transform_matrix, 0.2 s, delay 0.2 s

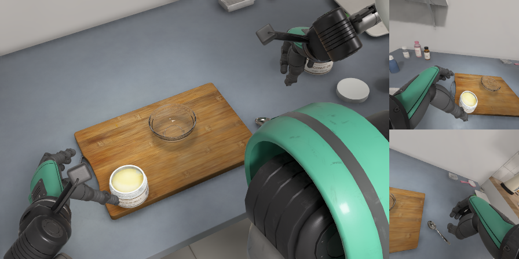R 425 -36 925, 13 8 -99, 89 -46 8, 17, tips 15 31 123, 21 61 125, 4 64 125, -12 64 122, -28 66 109. L 379 385 913, 32 -63 -70, -94 -32 -14, 96, tips 15 12 123, 21 -106 124, 4 -106 125, -13 -107 122, -28 -104 102. Camera -143 425 1570, 61 -27 -75, -45 -89 -3
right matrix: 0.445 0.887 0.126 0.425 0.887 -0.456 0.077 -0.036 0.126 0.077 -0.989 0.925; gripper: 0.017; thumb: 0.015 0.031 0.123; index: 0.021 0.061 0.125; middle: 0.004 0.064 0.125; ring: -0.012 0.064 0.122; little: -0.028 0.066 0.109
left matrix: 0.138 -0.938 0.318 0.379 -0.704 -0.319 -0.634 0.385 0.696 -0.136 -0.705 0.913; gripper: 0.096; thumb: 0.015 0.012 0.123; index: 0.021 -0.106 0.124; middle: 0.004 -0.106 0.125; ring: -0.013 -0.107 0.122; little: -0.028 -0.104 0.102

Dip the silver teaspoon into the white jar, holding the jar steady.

right matrix: 0.572 0.803 0.169 0.422 0.803 -0.590 0.082 -0.049 0.166 0.089 -0.982 0.868; gripper: 0.018; thumb: 0.015 0.030 0.125; index: 0.021 0.063 0.125; middle: 0.004 0.063 0.125
left matrix: 0.134 -0.897 0.421 0.382 -0.515 -0.426 -0.744 0.362 0.847 -0.117 -0.519 0.863
